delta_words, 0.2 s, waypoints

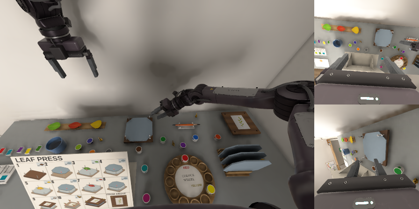R -6 548 419, -77 64 -3, 64 77 3, 44. L -292 251 387, 0 100 0, 100 0 6, 110. Base. Camera 711, 0 74 68, 100 0 0

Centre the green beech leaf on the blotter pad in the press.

R left 1 up 6 tipaway 0 L right 0 tipaway 0 B500500500
